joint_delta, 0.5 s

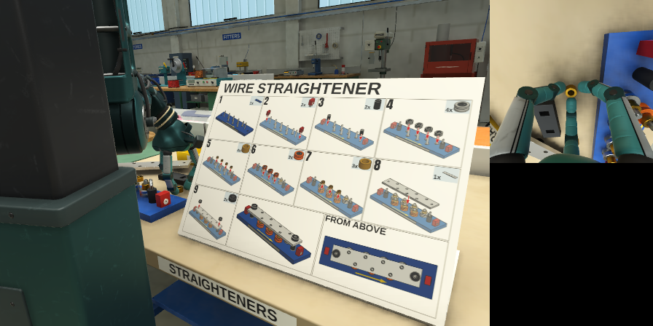R joints -24 -9 113 -40 -96 -106, 341 40 16, 0 0 -100, -54 84 0, 24, tips 0 -20 152, 18 11 153, -17 10 153. Torso joints 786. Base. Camera -370 -317 295, 93 24 -28, 24 -97 -5

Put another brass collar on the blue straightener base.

R500503526498478481478t500506499i494496498m507496499
